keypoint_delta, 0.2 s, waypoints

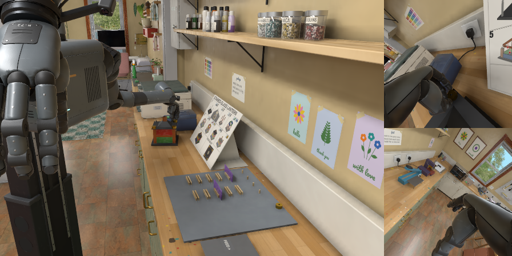R -164 129 334, -1 100 0, 19 0 -98, 96, tips 17 -13 122, 29 106 123, 6 107 125, -18 107 121. L -107 537 1740, 0 100 1, -34 1 -94, 10, tips 10 -34 122, 25 -68 125, 6 -52 120, -14 -42 57. Base. Camera 660, 0 32 95, 100 0 0

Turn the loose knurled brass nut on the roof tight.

R503501500500500500500500500t500500500 L505499500493499479507499516t505508502i500500500m500477505r500502508 B500500498
